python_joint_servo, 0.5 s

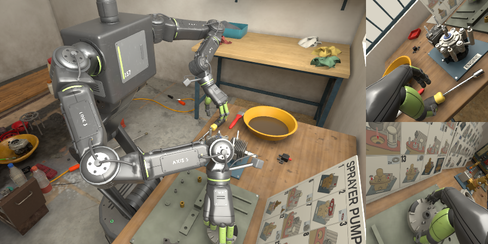R joints 54 34 -61 83 24 -101 101, 559 -289 855, -1 -1 -100, 43 -90 0, 77, tips 16 3 125, 23 95 127, 5 95 125, -10 41 57, -22 41 52. L joints 74 57 -102 138 28 -70 79, 368 152 893, 0 0 -100, -97 25 1, 46, tips 15 -16 124, 24 -77 125, 7 -78 125, -10 -40 66, -21 -39 59. Torso joints 446. Base. Camera 627 -635 1476, -37 71 -60, 89 45 -2
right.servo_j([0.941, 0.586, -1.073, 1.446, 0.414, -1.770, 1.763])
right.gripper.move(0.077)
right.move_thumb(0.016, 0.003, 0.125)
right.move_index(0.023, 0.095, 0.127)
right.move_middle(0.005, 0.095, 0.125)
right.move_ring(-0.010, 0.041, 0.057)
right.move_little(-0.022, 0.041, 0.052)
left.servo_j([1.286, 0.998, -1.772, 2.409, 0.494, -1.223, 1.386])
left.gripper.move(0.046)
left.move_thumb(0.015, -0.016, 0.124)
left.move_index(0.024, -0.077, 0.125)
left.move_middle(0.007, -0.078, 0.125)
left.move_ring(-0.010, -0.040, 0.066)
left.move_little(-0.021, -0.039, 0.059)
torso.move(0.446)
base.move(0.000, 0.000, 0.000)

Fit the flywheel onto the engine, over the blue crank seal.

right.servo_j([0.956, 0.591, -1.061, 1.465, 0.422, -1.797, 1.752])
right.gripper.move(0.062)
right.move_thumb(0.015, 0.031, 0.123)
right.move_index(0.022, 0.087, 0.128)
right.move_middle(0.006, 0.076, 0.123)
right.move_ring(-0.010, 0.043, 0.056)
right.move_little(-0.022, 0.042, 0.051)
left.move_index(0.024, -0.078, 0.125)
